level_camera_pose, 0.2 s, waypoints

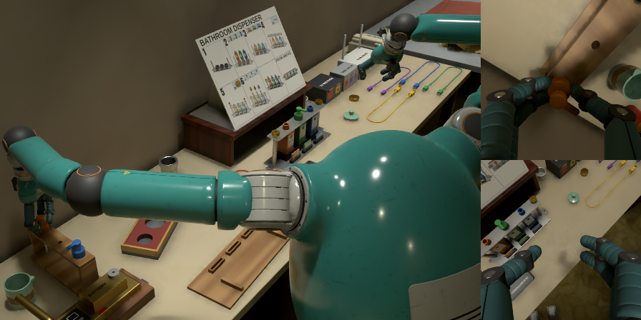R 403 666 1501, -10 82 56, 98 0 18, 50, tips 0 -34 146, 12 33 147, -12 33 147. L -484 853 1031, 0 100 0, -6 0 -100, 23, tips 0 20 145, 12 -20 146, -12 -20 146. Base. Camera 969, 0 54 84, 100 0 0
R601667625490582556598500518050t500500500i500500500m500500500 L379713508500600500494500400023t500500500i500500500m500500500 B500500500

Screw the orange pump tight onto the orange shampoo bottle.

L379709508500600500494500400008t500495499i500504499m500504499
